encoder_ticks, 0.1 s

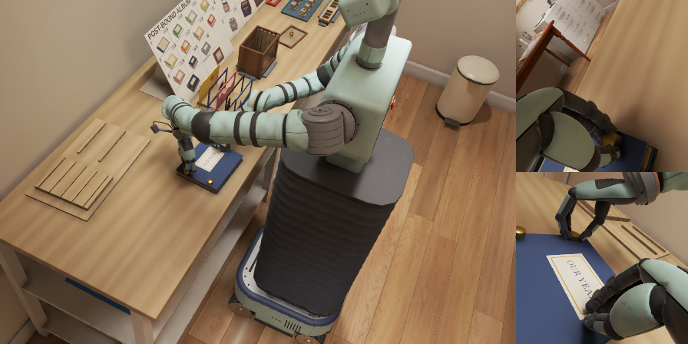R joints 21 21 -52 101 34 -57 55, 369 34 38, -8 34 -94, 88 47 10, 3, tips 13 32 105, 20 47 106, 6 49 106. L joints 72 22 -99 54 -119 114 -28, 435 172 38, 0 0 -100, 82 -57 0, 9, tips 11 -29 104, 20 -52 106, 5 -50 105. Torso joints 342. Base. Camera -69 1115 1322, 17 -62 -76, -91 -40 11
2289,2288,1453,3196,2434,1398,2673,3,13,32,105,20,47,106,6,49,106,2868,2303,925,2661,699,3348,1733,9,11,-29,104,20,-52,106,5,-50,105,342,0,0,2048

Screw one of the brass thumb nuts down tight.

2291,2285,1448,3175,2435,1408,2667,9,13,32,105,20,46,105,6,60,111,2912,2306,844,2776,632,3291,1627,0,14,-45,99,18,-42,103,5,-44,103,342,0,0,2048
